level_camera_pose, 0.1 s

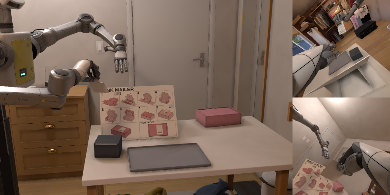R -235 236 1272, 32 58 75, 22 -82 53, 0, tips 17 44 134, 24 55 135, 6 57 135, -12 52 130. L -159 307 1708, 3 98 -17, -12 18 98, 40, tips 30 -104 102, 29 -155 105, 5 -166 110, -19 -156 105. Base. Camera 633, -1 25 97, 100 2 0
R441559568532558575522418553000t500500500i500500500m500500500r500500500 L460577677503598483488518598040t500500500i500500500m500500500r500500500 B500500500

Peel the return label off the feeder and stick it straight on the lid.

R441559568532558575523418553000t497514495i498490496m500495498 Lt500500501m500501501 B491554472
